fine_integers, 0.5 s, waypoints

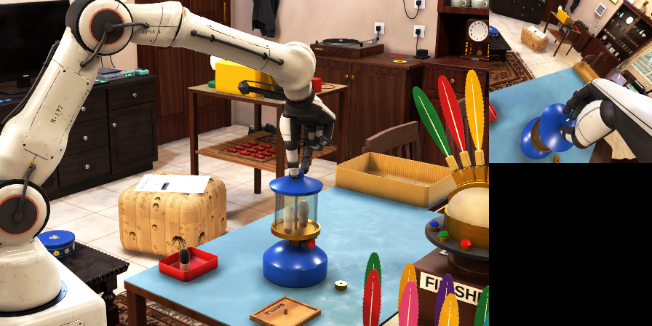R 727 3 1054, 0 0 -100, 81 59 0, 26, tips 21 41 176, 35 90 178, 8 87 178, -14 61 79, -31 59 72. Camera -313 -1223 1549, 56 77 -29, 81 -59 0
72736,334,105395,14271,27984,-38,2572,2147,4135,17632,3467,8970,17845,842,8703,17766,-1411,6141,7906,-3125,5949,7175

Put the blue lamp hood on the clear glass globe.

72787,154,107867,14355,27969,-61,3686,2157,3504,17648,3431,9699,17850,841,9524,17776,-1422,6061,8141,-3047,5847,7426
